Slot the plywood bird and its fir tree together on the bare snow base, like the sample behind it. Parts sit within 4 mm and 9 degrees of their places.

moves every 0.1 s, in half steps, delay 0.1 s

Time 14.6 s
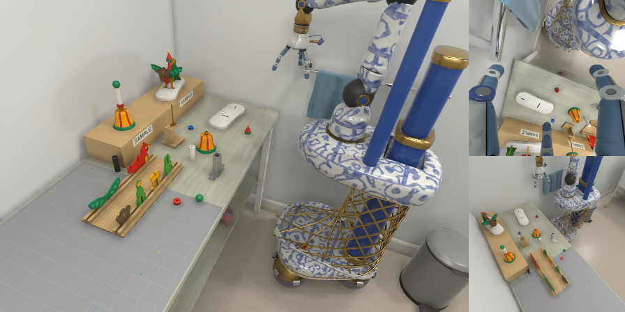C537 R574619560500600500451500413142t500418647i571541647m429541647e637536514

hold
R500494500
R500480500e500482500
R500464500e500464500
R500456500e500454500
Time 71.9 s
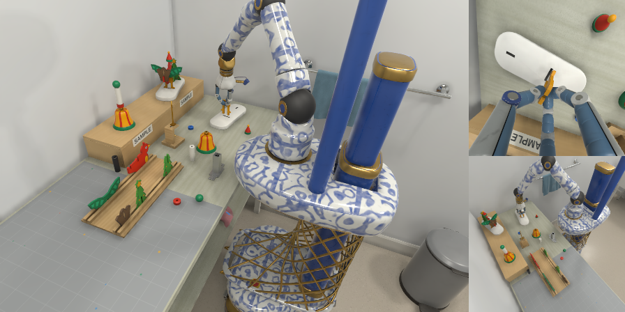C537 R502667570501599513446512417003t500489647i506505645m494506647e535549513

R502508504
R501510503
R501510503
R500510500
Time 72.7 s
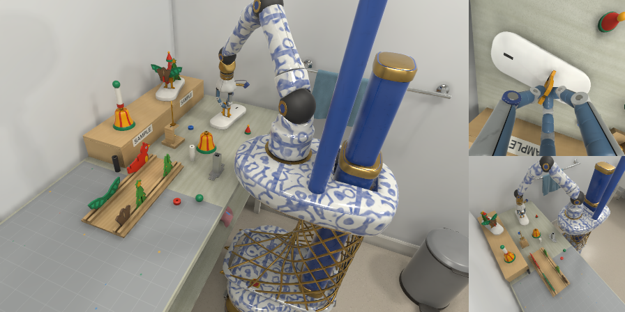C537 R503672571501599513446512417003t500489647i506505645m494506647e534552516

R500510500t499510495m508494495
R500510500
R500510500
R500506500
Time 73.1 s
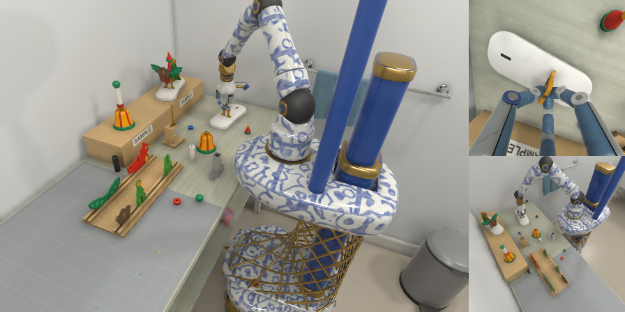C537 R503674571501599513446512417003t500489647i506505645m494506646e533553516

R500500500
Rt499510495m507495496
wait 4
Rt499508496i493495496
Rt500503498i497498498m503498498
Rt500499500i501500500m499500500
Rt500499500i501501500m499501500
Rt500499500i502501500m498501500
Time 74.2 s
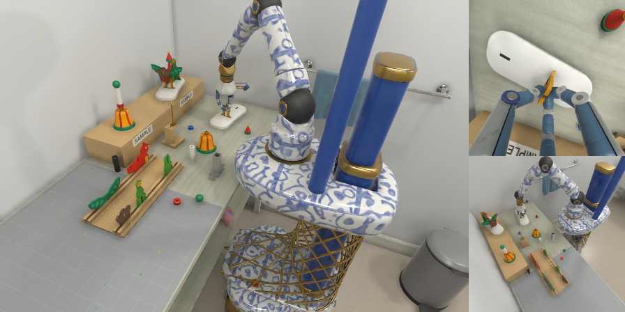C537 R503674571501599513446512417006t500487647i507506645m493507646e533553517

Rt500498500i502501500m498501500
Rt500496500i504502500m495502500
Rt500492500i508503501m491504500
Rt500494499m492503500
R500498500t500497499m494501500
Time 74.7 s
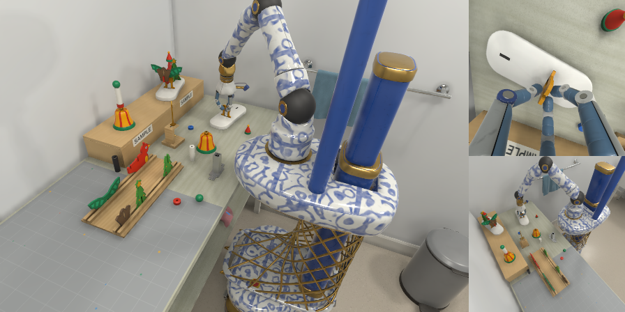C537 R503674571501599513446512417017t500481647i513509646m487510646e533553517

hold
Ri502500500
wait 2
R500488500t500495500i505503500m495503500
R499472497499502502500t500493500i506504500m493504500
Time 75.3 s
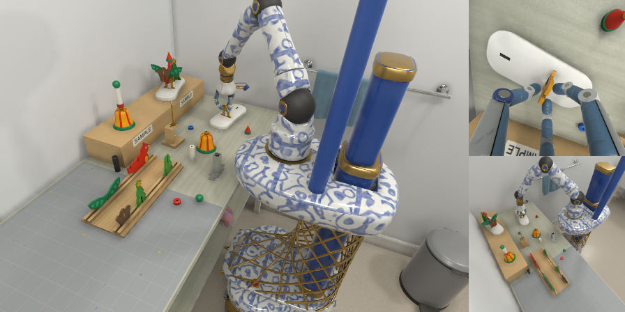C537 R503674571501599513446512417024t500480646i517510646m483510646e533553517

R500452486499504502500
R498440467500506500500
R492440437500516500500
R489450413497528501500
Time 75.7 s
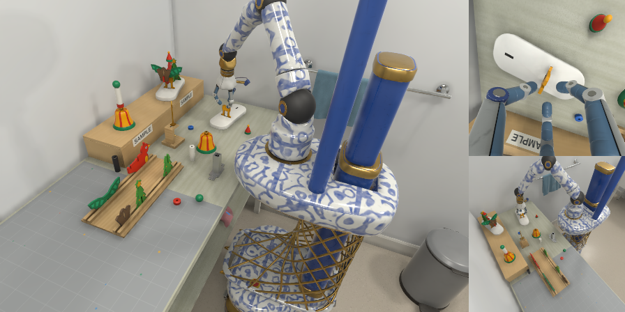C537 R502665568500599513444511418037t500473646i523513646m477514646e536547511

R486462399496534499500
R482470394496538499500
R476476392497538501500
R473480393496538499500
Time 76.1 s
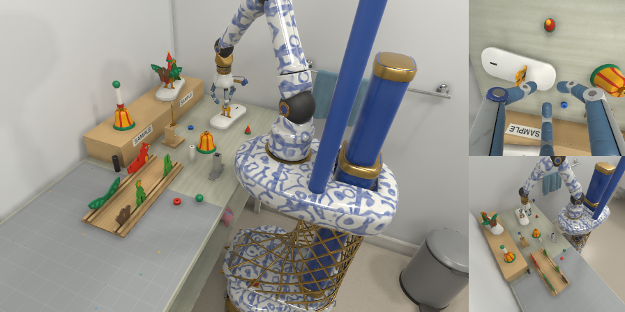C537 R500656548503599512426510433038t500473646i523514646m476514646e535537496

R469484392496538499500
R465488394496538499500
R459488396496538499500
R455488398496538499500
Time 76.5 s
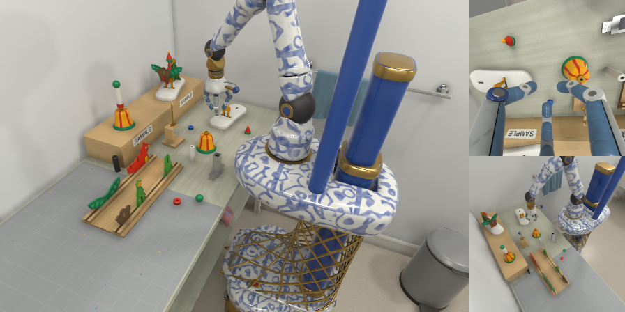C537 R494653525506599509411509456038t500473646i523514646m476514646e534533483

R450488399496538502500
R446488401496538502500
R444488404496536499500
R438490405496536499500
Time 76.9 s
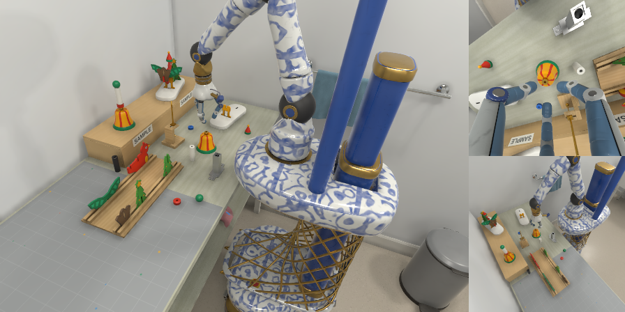C537 R484650503507600506402508482038t500473646i523514646m476514646e532531475

R434492408496538502500
R432496411496538502500
R427500415496536502500
R425504418496536502500
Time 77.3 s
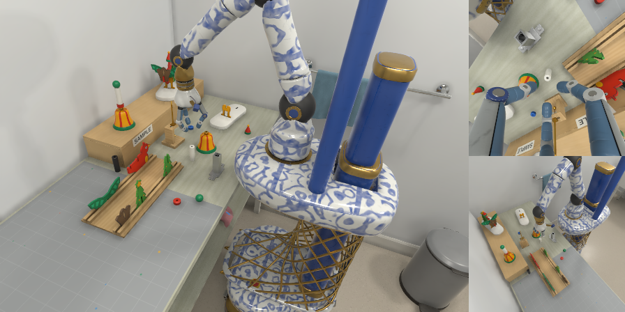C537 R471648483508600502401508509038t500473646i523514646m476514646e526533470

R428514425497534501500
R435524435497528501500
R452538456497516501500
R472544477499508502500
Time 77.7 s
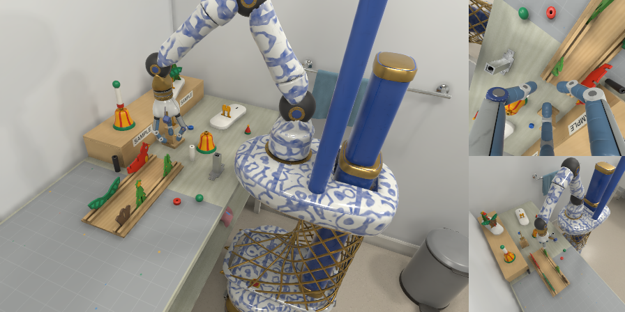C537 R456651467508600498406508533038t500473646i523514646m476514646e514538466

R487536491
R497522498
R500510500
R501504503
